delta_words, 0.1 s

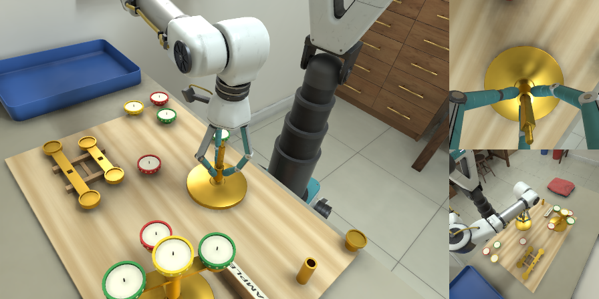R 44 507 494, -1 100 3, 77 -2 64, 16, tips 0 -14 199, 14 8 199, -11 7 199. Base. Camera 572, 7 67 74, 99 -11 0

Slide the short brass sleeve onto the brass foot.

R down 11 tipaway 0 close 13t500499500i501500500m499500500 B500500500
